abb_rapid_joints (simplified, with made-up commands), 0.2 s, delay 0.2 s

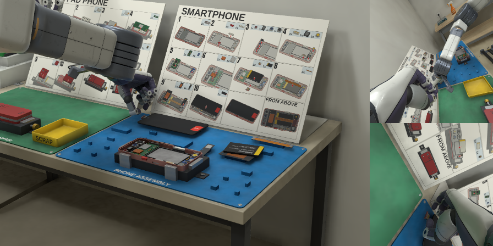R joints 66 18 -81 55 26 -69 47, 727 -216 14, -5 -42 -91, 100 -10 -1, 13, tips 17 27 106, 17 67 108, 6 43 74, -10 40 66, -21 39 60. L joints 79 8 -47 41 -86 86 121, 676 10 265, -5 -20 -98, -3 98 -20, 0, tips 14 -39 123, 22 -48 125, 4 -49 124, -12 -51 122, -28 -53 110. Torso joints 726. Base. Camera -652 -806 561, 88 31 -36, 32 -95 -1
T_ROB_R: MoveAbsJ [65.6,18.1,-80.6,55.1,25.7,-69.3,47.3], v10, fine, tool0;
T_ROB_R: g_MoveTo 13.2;
T_ROB_R: Set_thumb [17.1,26.9,106.1];
T_ROB_R: Set_index [17.2,66.9,108.0];
T_ROB_R: Set_middle [6.4,43.2,74.4];
T_ROB_R: Set_ring [-9.7,40.3,65.9];
T_ROB_R: Set_little [-21.0,38.8,59.9];
T_ROB_L: MoveAbsJ [79.3,7.8,-46.7,40.9,-85.5,86.2,120.6], v10, fine, tool0;
T_ROB_L: g_MoveTo 0.0;
T_ROB_L: Set_thumb [13.6,-39.1,123.3];
T_ROB_L: Set_index [21.5,-47.9,124.8];
T_ROB_L: Set_middle [4.2,-49.0,124.3];
T_ROB_L: Set_ring [-12.3,-50.8,121.8];
T_ROB_L: Set_little [-27.9,-52.5,109.6];
Set_torso [726.2];
Set_base [0.0,0.0,0.0];

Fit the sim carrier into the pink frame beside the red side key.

T_ROB_R: MoveAbsJ [65.4,18.2,-80.7,55.2,25.2,-68.8,47.8], v10, fine, tool0;
T_ROB_R: Set_thumb [17.1,26.0,106.3];
T_ROB_R: Set_index [17.5,67.5,107.3];
T_ROB_R: Set_middle [6.4,43.3,74.6];
T_ROB_R: Set_ring [-9.8,40.6,65.6];
T_ROB_R: Set_little [-20.7,38.7,60.0];
T_ROB_L: Set_thumb [14.1,-42.4,122.3];
T_ROB_L: Set_index [22.1,-50.2,124.8];
T_ROB_L: Set_middle [4.2,-48.7,124.2];
T_ROB_L: Set_ring [-12.4,-50.8,121.8];
T_ROB_L: Set_little [-27.8,-52.5,109.6];
Set_base [0.1,0.2,0.0];
